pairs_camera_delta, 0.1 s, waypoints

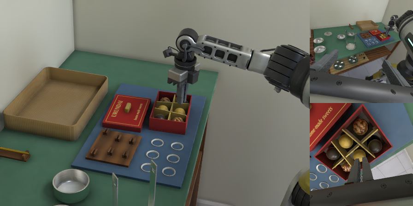R 87 -13 1529, -5 85 53, 62 -39 68, 7. L 353 128 763, -67 -2 74, 72 -26 65, 110. Base. Camera 878, 5 -85 -53

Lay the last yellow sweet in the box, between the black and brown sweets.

R: position x=+5 y=-6 z=+10 rotation rx=+0.5 ry=-6.8 rz=-4.3 grip=-7 | L: position x=-1 y=+0 z=+0 | base forward=+0 left=+0 turn_left=+0.0
